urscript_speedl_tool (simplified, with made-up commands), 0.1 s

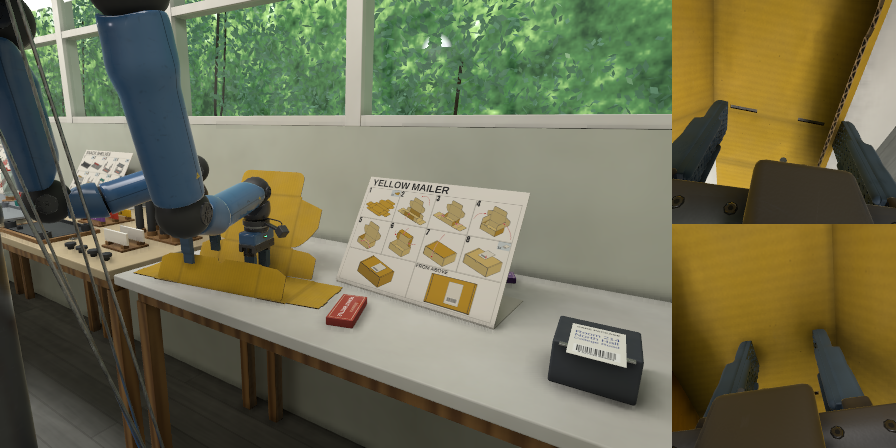R -204 390 1072, 0 100 0, 38 0 92, 50. L -354 336 1095, 3 100 6, -40 6 -91, 94. Base. Camera 405, 0 23 97, 100 -1 0

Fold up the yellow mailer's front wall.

right: speedl(in_tool([0.000, 0.000, 0.000, 0.00, 0.00, 0.00]), a=5)
right: rq_move(119)
left: speedl(in_tool([-0.099, 0.155, -0.004, -0.04, 0.02, -0.01]), a=5)
left: rq_move(1)
set_base([0.000, 0.000, 0.00])
